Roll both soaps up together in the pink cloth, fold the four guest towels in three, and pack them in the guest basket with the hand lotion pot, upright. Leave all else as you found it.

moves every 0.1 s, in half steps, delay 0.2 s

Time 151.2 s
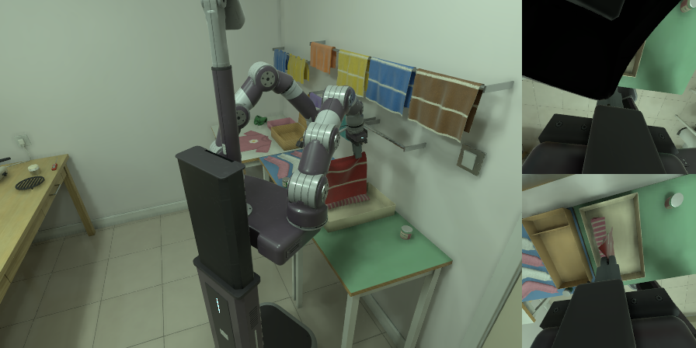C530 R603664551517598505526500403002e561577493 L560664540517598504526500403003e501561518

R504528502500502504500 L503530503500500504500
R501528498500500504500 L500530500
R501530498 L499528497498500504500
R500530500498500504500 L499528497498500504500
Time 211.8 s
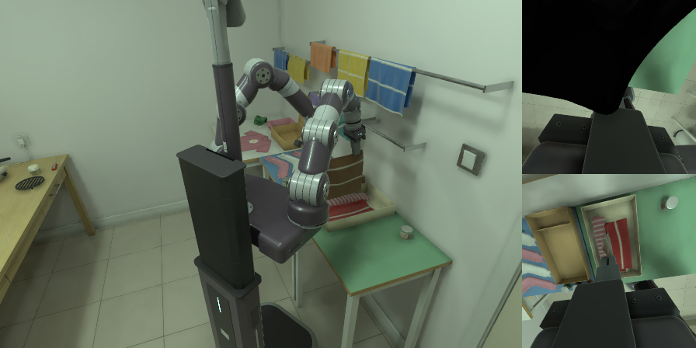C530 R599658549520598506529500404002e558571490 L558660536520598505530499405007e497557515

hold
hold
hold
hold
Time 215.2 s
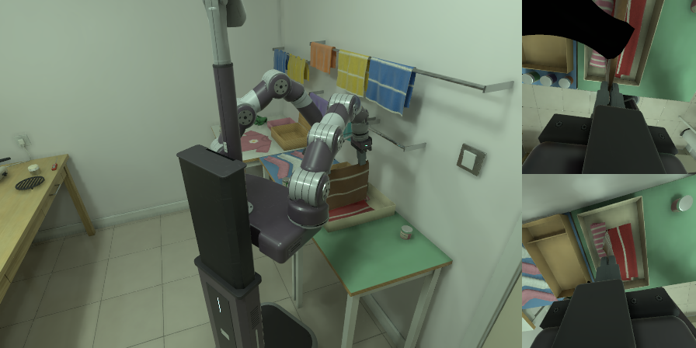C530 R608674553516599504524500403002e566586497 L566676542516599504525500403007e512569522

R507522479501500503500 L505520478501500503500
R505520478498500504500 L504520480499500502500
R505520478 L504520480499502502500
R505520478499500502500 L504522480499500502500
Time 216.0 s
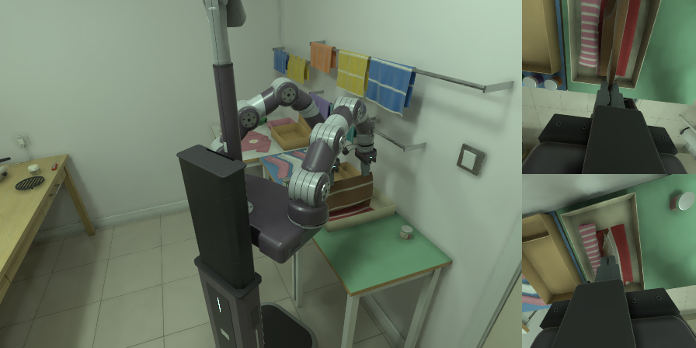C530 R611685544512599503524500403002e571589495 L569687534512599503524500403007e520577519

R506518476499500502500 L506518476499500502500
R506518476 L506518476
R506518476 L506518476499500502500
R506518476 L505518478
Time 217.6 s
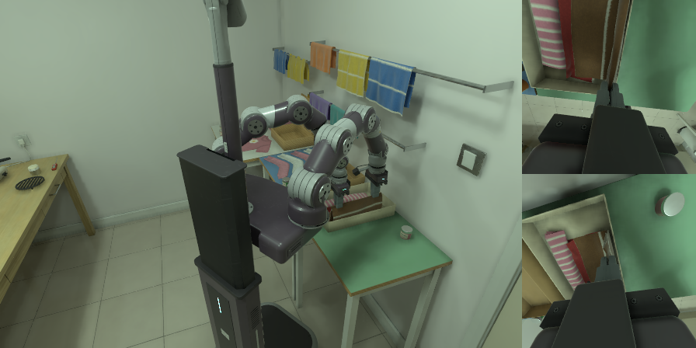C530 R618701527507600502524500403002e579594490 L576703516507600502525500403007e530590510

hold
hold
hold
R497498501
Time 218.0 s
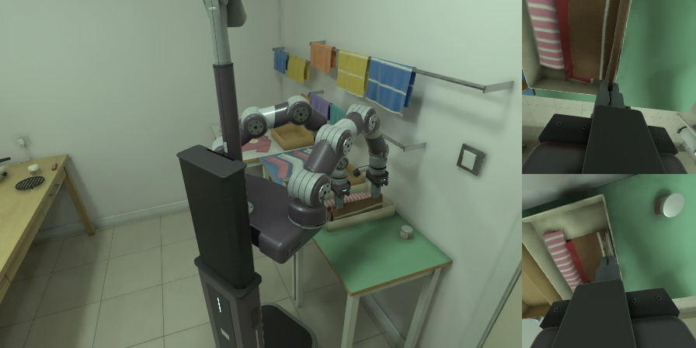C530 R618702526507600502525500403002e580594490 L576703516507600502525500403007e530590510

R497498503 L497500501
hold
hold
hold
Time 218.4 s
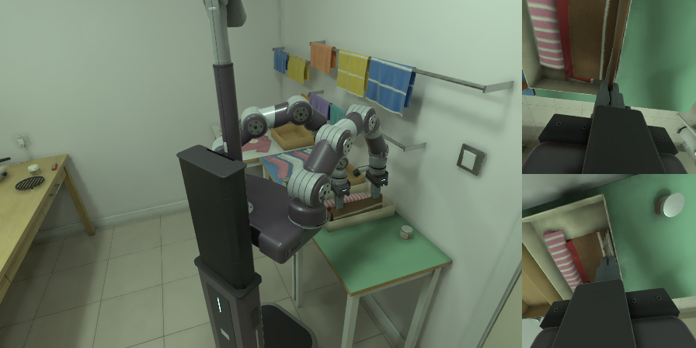C530 R618702527507600502525500403002e580594490 L576704516507600502525500403007e530590510

hold
hold
L496498500
hold
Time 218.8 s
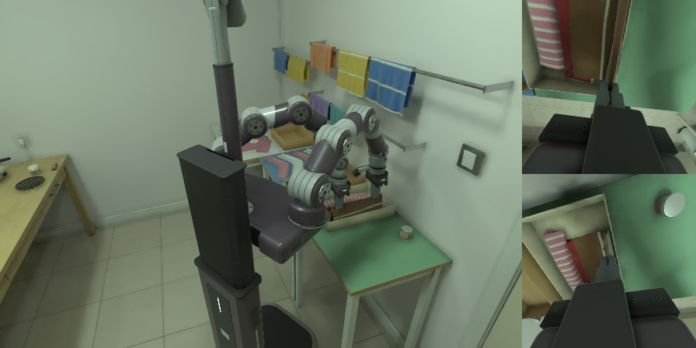C530 R618702527507600502525500403002e580594490 L576704516507600502525500403007e530590510

R497500501 L496500500499502502500
R499504502497502501500 L497504501
R498510505 L496510505
R496516509500500500500 L496514509
R494518513 L494516513
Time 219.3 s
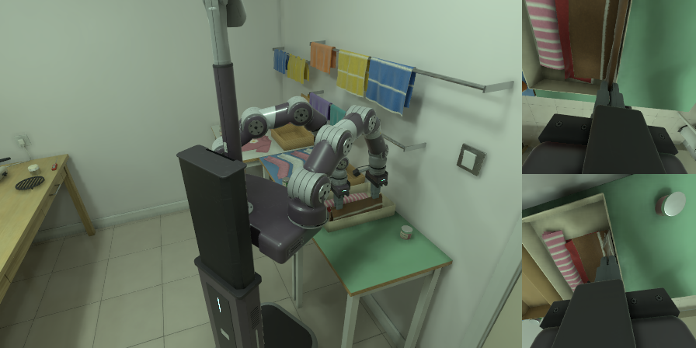C530 R618703527506600501524499403002e580596491 L576705516506600501524500403007e531591511

R493514516 L492514518
R493512521 L491512520
R493512521 L491512520
R491512520 L492512518
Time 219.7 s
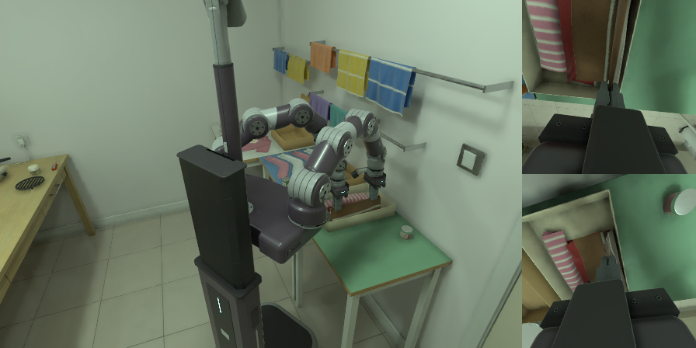C530 R617706530506600501524500403002e580599493 L575708520506600501524500403007e531593512

R492512518 L492512518
R493514516500500500500 L492514518501500503500
R493514516 L492514518
R494514519502500501500 L493514516
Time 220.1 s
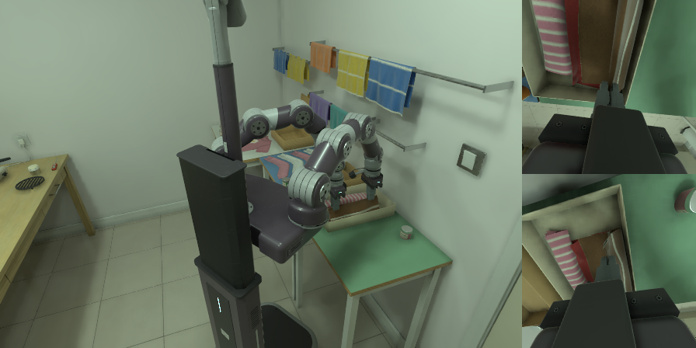C530 R616710535506600501524499403002e579604496 L573712524506600501524500403007e532596516

R492516518501500503500 L493514516500500500500
R493516516 L493514516499500502500
R495514517 L493514516
R493514516 L493514516
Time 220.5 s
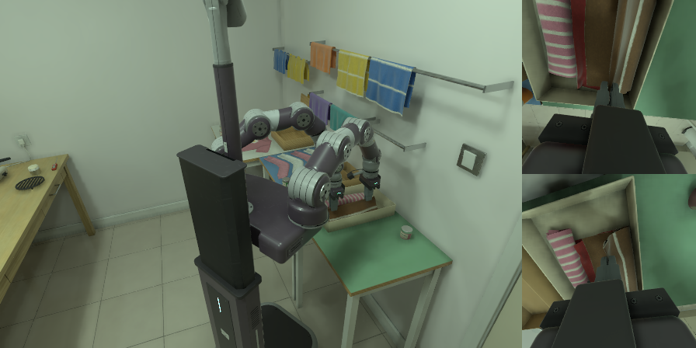C530 R615714539504600501524500403002e579609498 L572715528505600501524500403007e533599518

R493516516499500502500 L493514516499500502500
R493516516 L493514516
R494516515 L493516516
R495514517502498501500 L493516516501500503500
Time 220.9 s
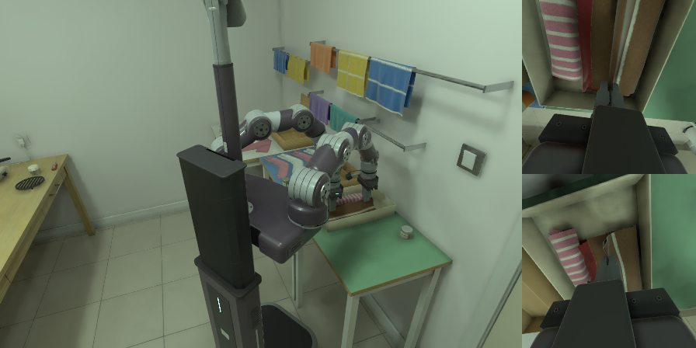C530 R614717542503600500524499403002e579613500 L571718531503600501524500403007e533601521

R493516516501498503500 L493514516
R494516515 L494514515
R495514511 L494514513500500500500
R496510509500500500500 L494512508
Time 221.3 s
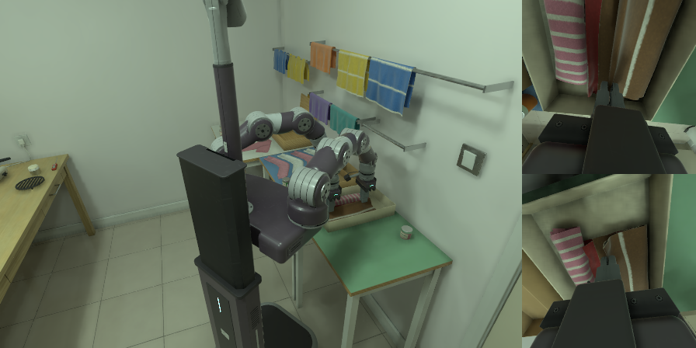C530 R613722546502600500525500403002e578621502 L570722535502600501524500403007e533606524

R495508507 L495506507
R496504505 L497502503500500500500
L497500501
hold
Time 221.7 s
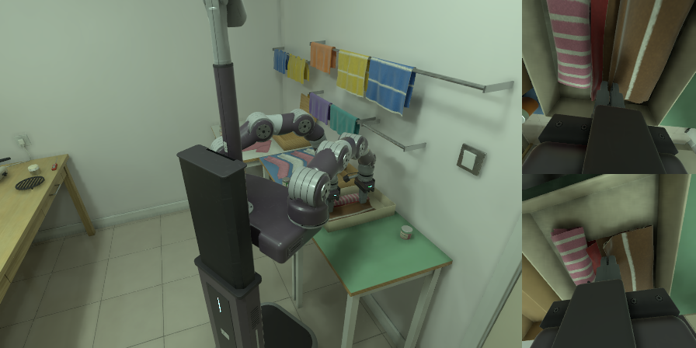C530 R612724547502600500525499403002e578624502 L570724537502600501524500403007e534607525

hold
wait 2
R498498499500500500510 L498500499500500500503
R498498499500500500513 L497500501500500500508
R497500501
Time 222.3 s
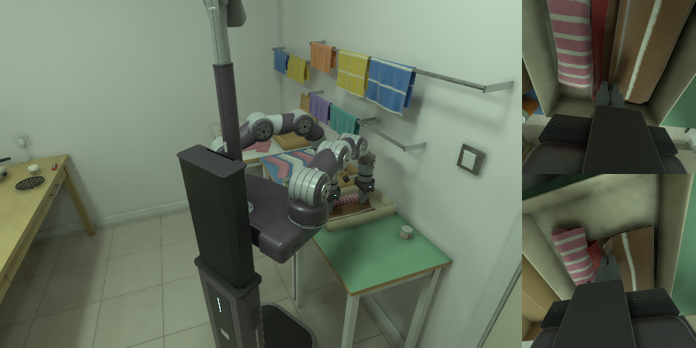C530 R612724548502600500525500403003e577625503 L570724537502600500524500403007e534608525

R497498501500500500503 L497498501500500500503
L497498501
R497496501 L497496503
R496494505 L498494505
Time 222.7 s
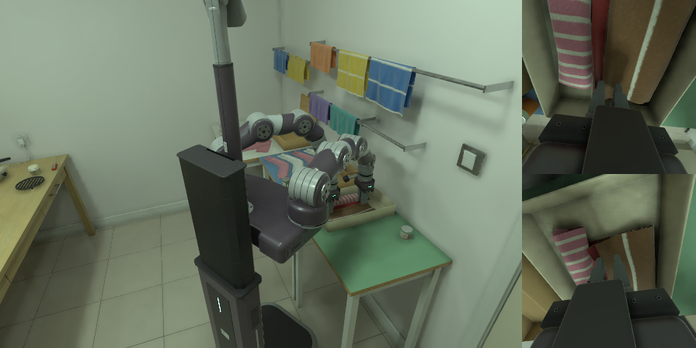C530 R612724548502600500524500403018e577625503 L570724537501600500524500403018e534608525

R495492507 L498492505
R495492507 L497492507
R495490507 L494490508
R494488508 L494490508
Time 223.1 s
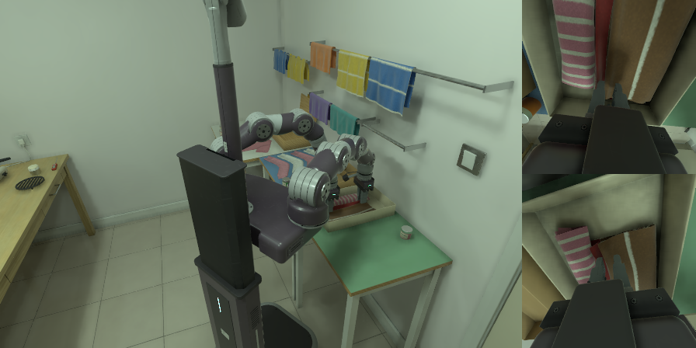C530 R612723549502600500525500403018e577625503 L569724538501600500524500403018e533607526

R496488509 L494488508
R494486508 L494486508
R495482507500500500503 L496484509500500500504
R496476505 L497478507
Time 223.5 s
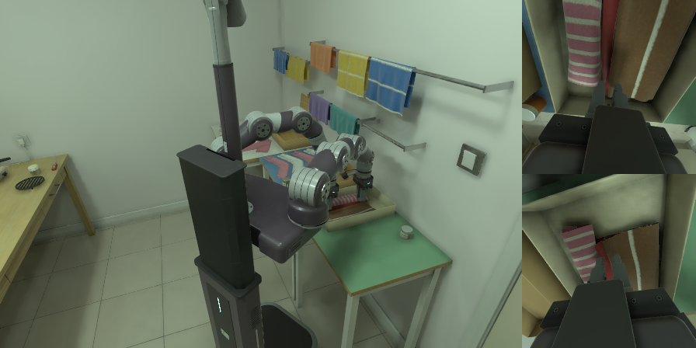C530 R611721552502600500524500403018e576625504 L568721541501600500524500403018e532605527

R497470503500500500504 L497470503500500500508
R494464499 L496464498
R493456495500500500505 L495458496500500500504
R491450490 L491450492
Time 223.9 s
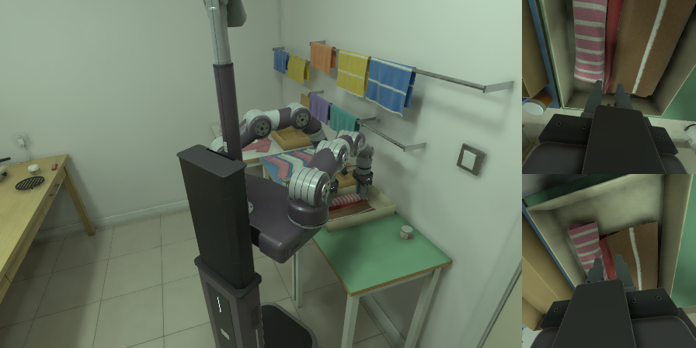C530 R611715553502600500524500403025e576620504 L568716542501600500524500403026e531600528

R490448487 L490448487
R491464490 L493466490
hold
L498498499
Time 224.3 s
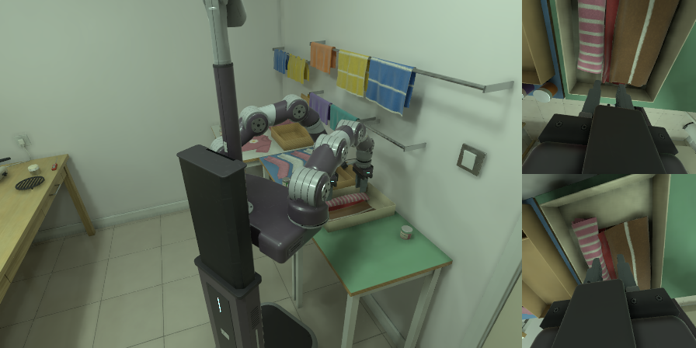C530 R609706551502600500524500403030e575612503 L567707540502600500524500403030e528593526

hold
hold
hold
R497498497
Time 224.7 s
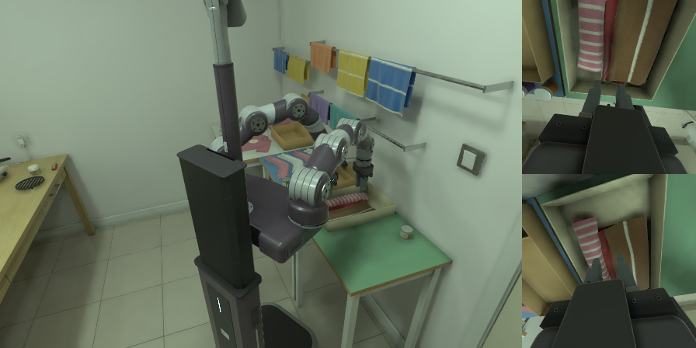C530 R609706551501600500524500403030e575610503 L567706540501600500524500403030e528592526

R497498497
R497498497
hold
hold
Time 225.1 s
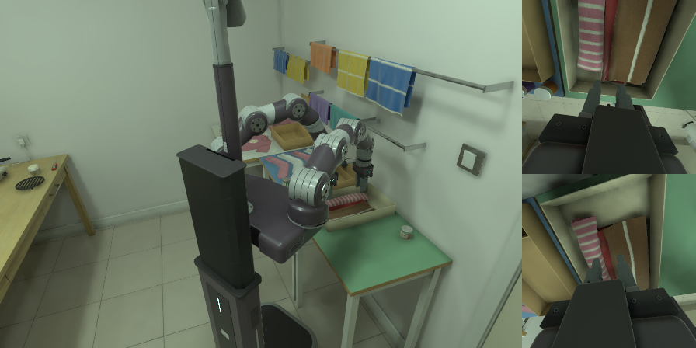C530 R609706550502600500524500403030e575610503 L567706540501600500524500403030e528592526

B500501499
B498506493
B494515480
B489527465
B485538452
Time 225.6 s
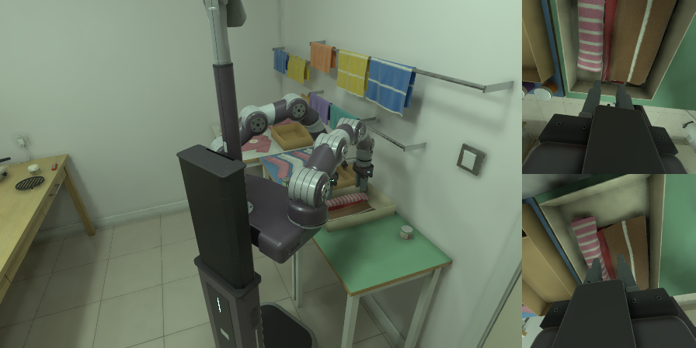C530 R609706550501600500524500403030e574610502 L567706539501600500523500403030e527592526

R491494500 L491496500 B483546442
B481553433
B480557427
B479559425
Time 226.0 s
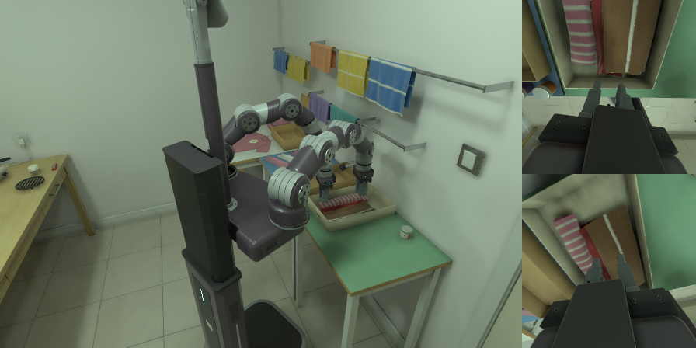C530 R604705537502600500508500400030e560610495 L560706533501600500508500400030e519592526

B480558427
B481554431
B482548438
B485540448
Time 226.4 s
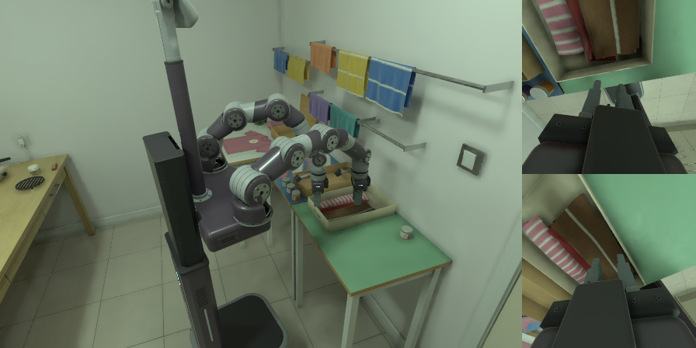C530 R595706521501600499486500401030e543610489 L551706527501600500486500401030e509592529

B488531461
B492519475
B497508489
hold
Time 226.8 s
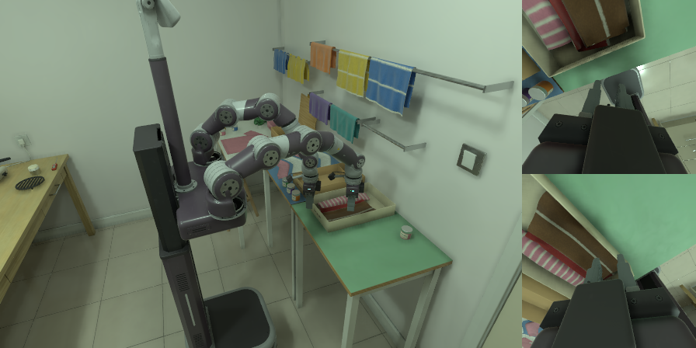C530 R587706512501600499473499404030e533610488 L545706525501600499472500404030e504592532

hold
hold
hold
hold
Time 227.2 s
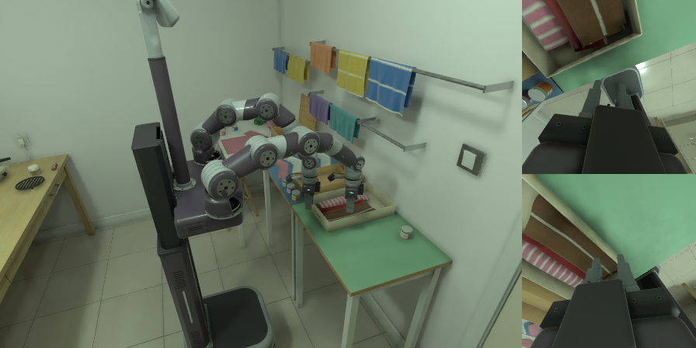C530 R587706511501600499472500404030e533610488 L545706523501600500471500404030e504592532

hold
hold
hold
hold
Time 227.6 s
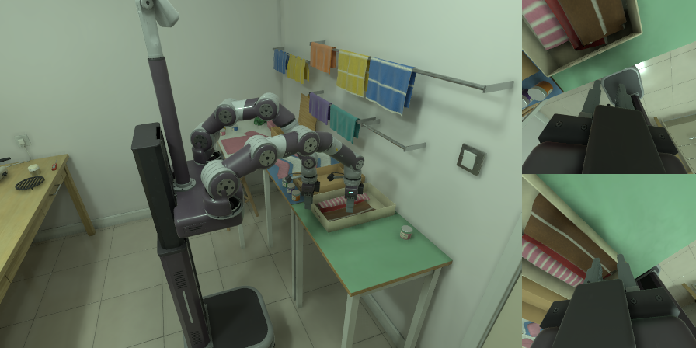C530 R586706511501600499472500404030e533610488 L544706524501600499471500404030e504592532

hold
R495492502502504496500 L498492514500506496500
R493484506503510493503 L500484530500512489503
R490476507507516490500 L502476549499516482500
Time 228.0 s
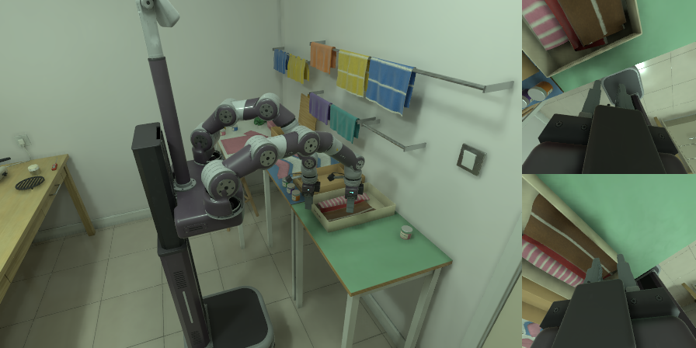C530 R587706511501600499471500404030e533610488 L545706524501600499471500404030e504592532

R490468509510520487500 L503470558501520478500
R487466510511522485500 L506464562503522477500
R490464509512522483500 L507464558506524476503
R492464508514520482500 L510466552507522475500
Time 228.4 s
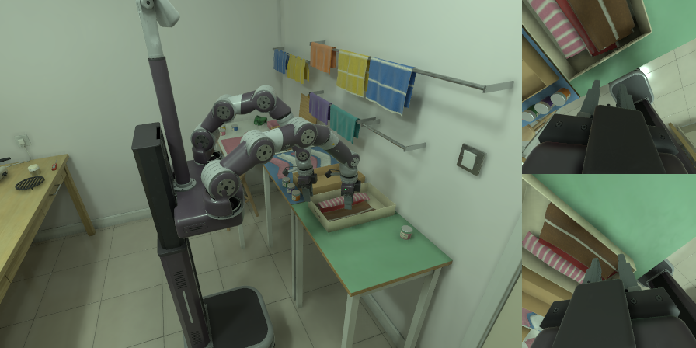C530 R585701513510599504460508409033e530602487 L546701535515599499459505409033e501586538

R495464507514518482504 L510466548509520475500
R495464507514516482500 L512464542510520476500
R495464507516516483504 L514462539513520475503
R495466507516514483500 L516462533513520475500
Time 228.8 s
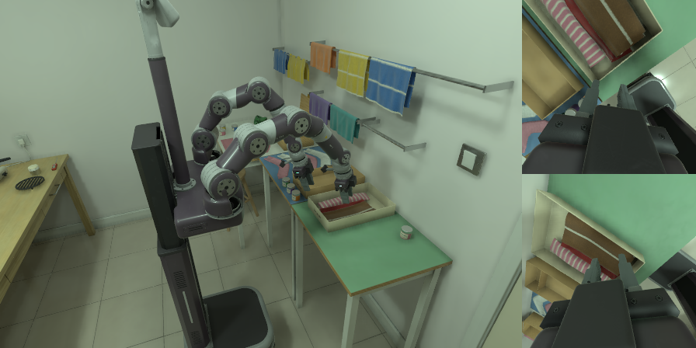C530 R584692515526596512449525418037e523589485 L548693546534594500445520419036e494578545

R496466505516514483500 L516464529515518476500
R496464505516514483500 L518466523515518476500
R497464503516512483504 L519466517515518476503
R498464504517512481500 L519464513515518476500
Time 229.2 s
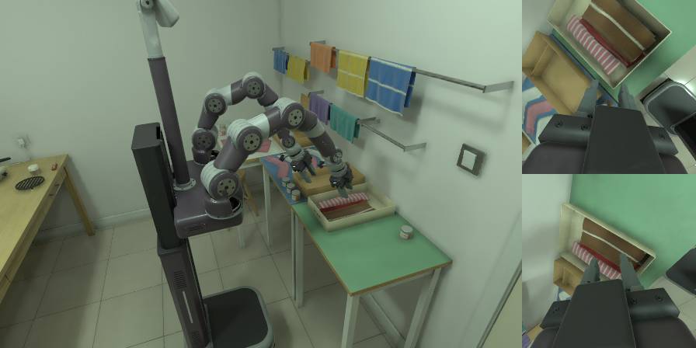C530 R583686516538590519445539427039e519583484 L552686552549587503440536428039e490575548

R500464504519512482500 L517464512517516477500
R500466504519510482500 L518466510517516477500
R503466503520510480503 L518466508517516477504
R503464503520510480500 L518464508517514477500
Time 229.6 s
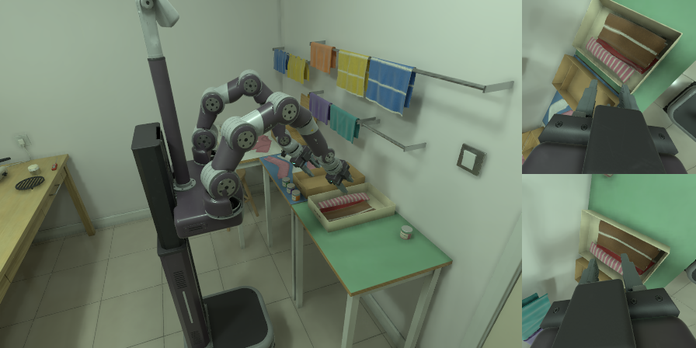C530 R584679517552581527445556438043e515578482 L556679555563577505439554442042e487573549

R502464505520508480500 L518464510519512476500
R505462504522508479500 L519462511520512474500
R505462504522508479504 L520462509519512476504
R507462505523508477500 L520462509519510476500
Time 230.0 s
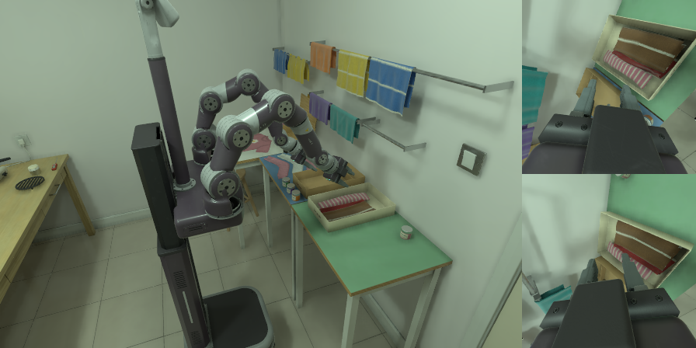C530 R585672518565568534451572451046e511575480 L560671557576564507445571456046e485572549

R507460505523506477500 L520460509520510474500
R507460503523506477500 L522460510520508474500
R509458504522506475504 L522458510519506471504
R511458505522504475500 L522458510519504471500
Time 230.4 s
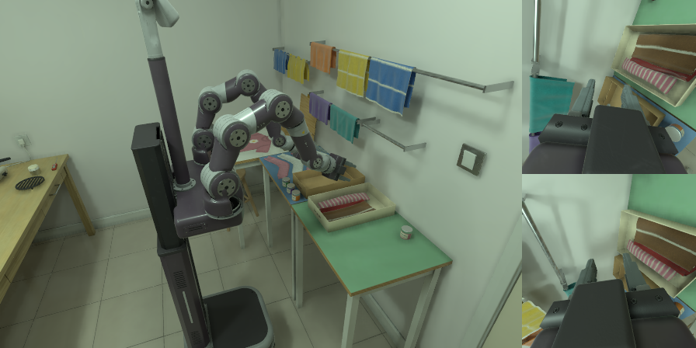C530 R587662519578548541463587469050e509575479 L566662559588546509458587474050e485573550

R511456505523502473500 L525456509517504470500
R512456503521502472500 L527456508516502470500
R514454504519502471504 L529454508514502469504
R515454505519502471500 L529452508512500468500
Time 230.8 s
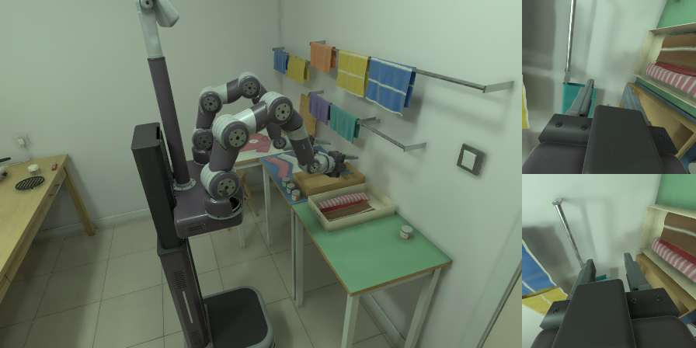C530 R589654520585528545477596483054e509577479 L570654561596528511474595485054e486575551

R517452505519502471503 L530452511510500467503
R519452506517502470500 L531452509510500467500
R521452507517500470500 L531450509510498467500
R523450508517500470500 L529450508508498466500
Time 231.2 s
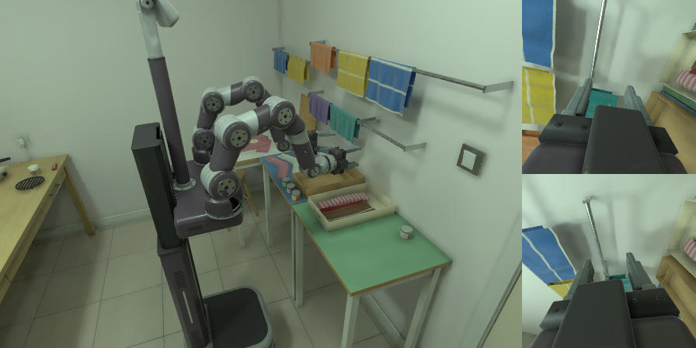C530 R593643522589501545500600498061e512582481 L578643563599501512500600495061e490581552

R524450506517500470504 L529452508508498466504
R525450507517502470500 L532450512508498466500
R529450508516502470500 L534450513508498466500
R533448510516500470500 L536450512507498468500
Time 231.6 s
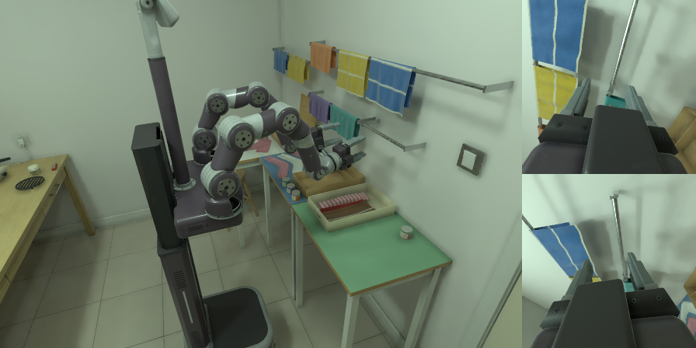C530 R599633523587477544521597510065e516588482 L585633565596476513524597501065e495587553

R535448511516500470500 L541448511506498467500
R539446511516502470500 L546446514505498465500
R545446513516502470500 L550446515505498465500
R546452514512502473500 L548452515504498471500
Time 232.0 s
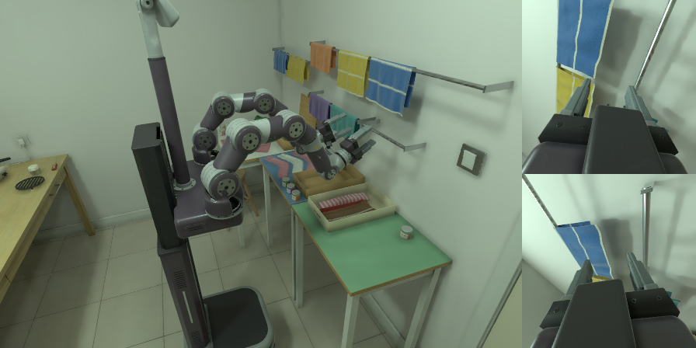C530 R607622526579453539542588521065e521596484 L595622568587453512547588506065e501596555

R545458513510502476500 L545458513504498476500
R537468510507502484500 L535468511503498484500
R527480508504500491500 L524480506500500489500
R512488503502500496500 L510488502500500496500
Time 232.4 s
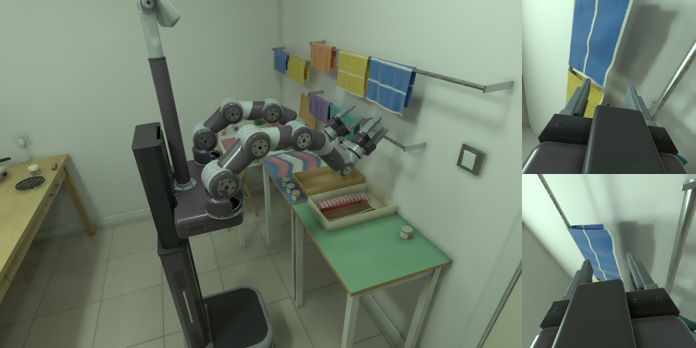C530 R616614529571438534556578527065e526604486 L604614571577438512561578510065e506604556

L500494500
R498498499 Le481536498
Le482538496
hold
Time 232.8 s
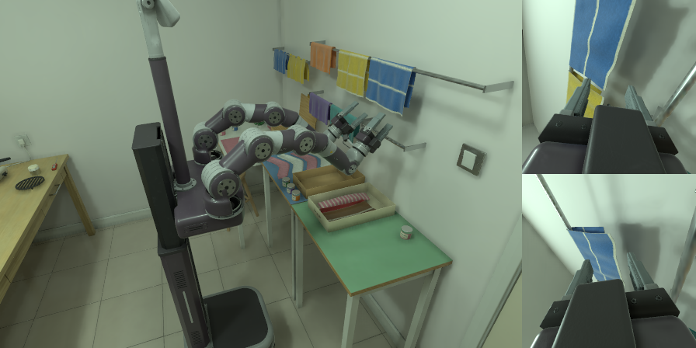C530 R619612530569436533558577528065e528608487 L606612572576436512564576510065e508608556

hold
hold
R507488503 L505488502
R519480506 L514478504
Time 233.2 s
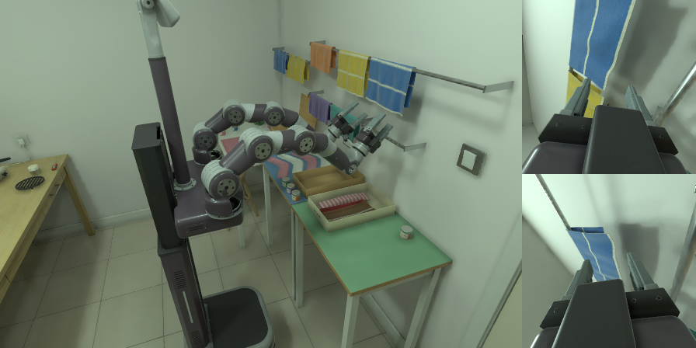C530 R619613530569436533558577528065e529608487 L606612572576436512563577510065e508608556

R525478507500502500500 L517474505
R525478507 L517474505
R525476509 L517474505
R525476507 L517472505
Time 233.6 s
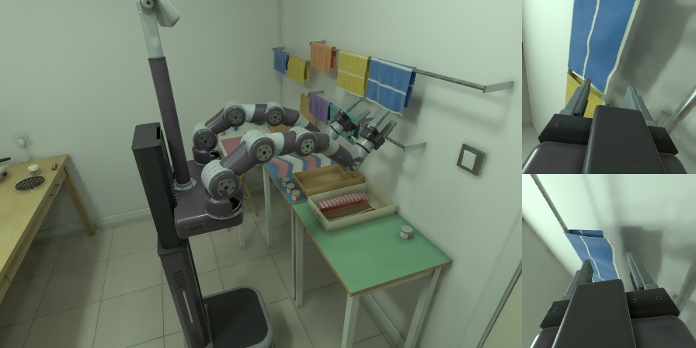C530 R624609531569436533558577527065e530610487 L610609573576436512564577510065e509608557

R524478506 L517474505500498500500
R519480506502502501495 L515478505500498500495
R511486505 L508484501
R504492502500500500500 L502494501500500500495
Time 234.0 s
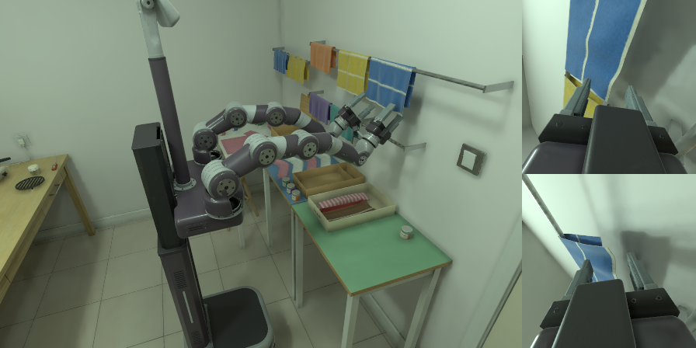C530 R630605533569436533558576527065e532613488 L614603574575435512564576510064e510609557

R498496499500500500495
R498496499500500500500 L498496499500500500495
R498496499500500500495
R496498498 L496498498500500500495
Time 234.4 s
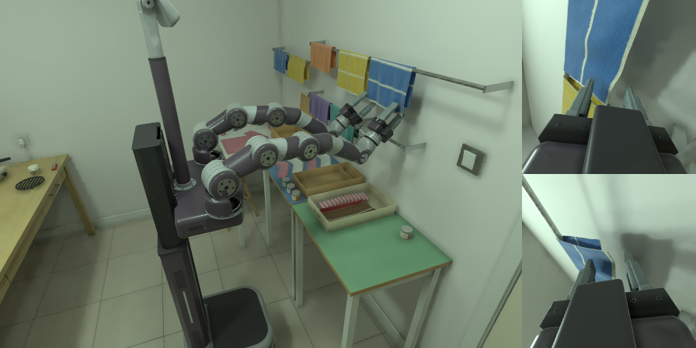C530 R632604534570436532558576527055e532615488 L616602575575435512564576510050e510609557

R496498498500500500495 L496498498
L496496498500500500495
R496498498500500500495
L496498500500500500495
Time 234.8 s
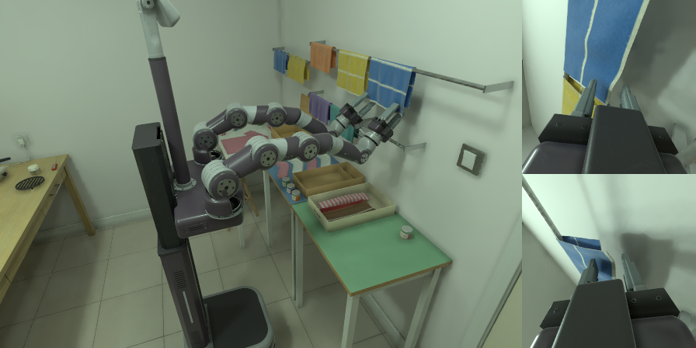C530 R632603534570436532558576527045e532615488 L616602575575436512564576510040e510609557

R496498498500500500495
L498498499500500500495
R496496498500500500495
L496498498500500500495
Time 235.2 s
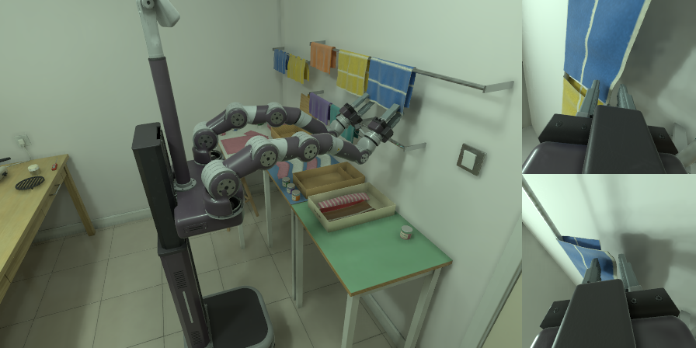C530 R632604534570436532558577527035e532615488 L616602575576436512563577510030e510609557

R496498498500500500495
L496496498500500500495
R496498500500500500495
L496496498500500500495
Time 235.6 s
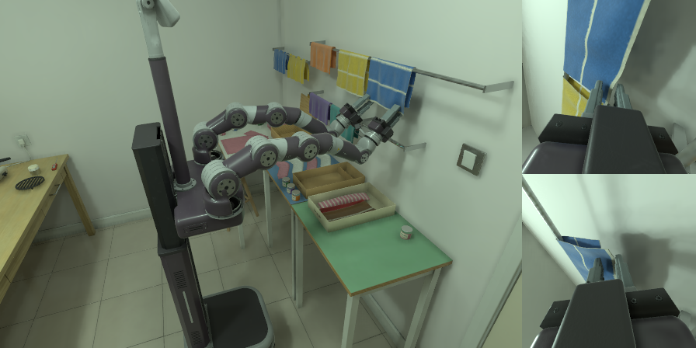C530 R632604534570436532558577527025e532615488 L616602575576436513563577510020e510609557

R496498498500500500495 L496498500
L496498500501500498495
R496496498501500498495
L498498499500500500497
